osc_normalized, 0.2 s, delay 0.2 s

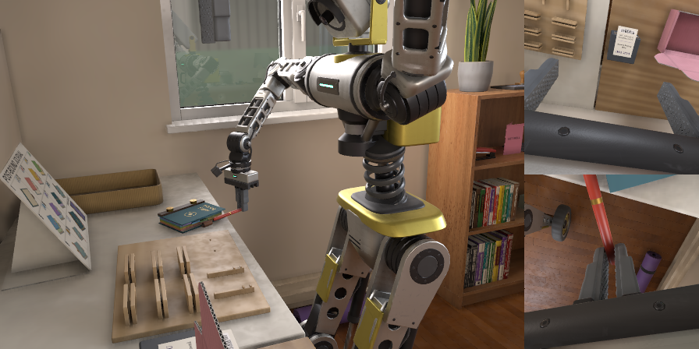R 230 -406 20, 0 0 -100, 50 -87 0, 9. L 391 266 527, 0 0 -100, 0 100 0, 110. Base. Camera 494 909 504, -24 -93 -27, -97 26 -4

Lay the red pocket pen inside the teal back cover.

[0.042, 0.025, 0.003, 0.000, 0.000, 0.000, 0.84, 0.000, 0.000, 0.000, 0.000, 0.000, 0.000, -1.00, 0.000, 0.000, 0.000]
